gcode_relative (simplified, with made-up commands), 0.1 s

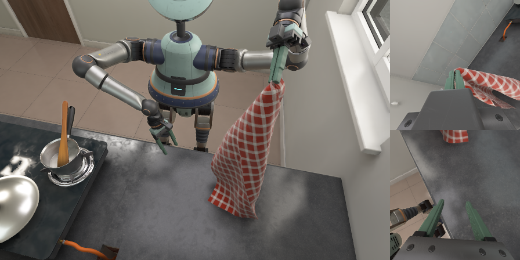R 414 16 103, 18 36 -91, 82 -57 -7, 54. L 484 336 619, 90 -12 -42, -40 -61 -69, 2. Camera 979 200 1014, -60 -8 -80, -16 99 3

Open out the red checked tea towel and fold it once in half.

T2 G91 G1 X-3.2 Y12.3 Z-10.5 A1.1 B-0.2 C0.9 S0.4
